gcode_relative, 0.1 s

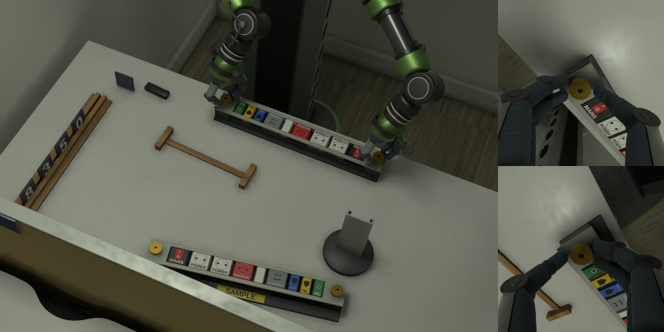R 286 -48 69, -1 0 -100, -82 57 1, 32, tips 0 -25 145, 12 23 146, -12 23 146. L 334 362 69, -1 0 -100, 70 -72 -1, 31, tips 0 25 146, 12 -24 147, -12 -24 147. Base. Camera 1397 302 1543, -53 -13 -84, -30 95 4

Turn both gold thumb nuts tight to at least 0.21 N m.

T1 G91 G1 X0.0 Y0.6 Z-0.4 A0.2 B0.0 C10.8 S31.8
T2 G91 G1 X-0.1 Y0.5 Z-0.2 A0.2 B0.1 C10.8 S31.0
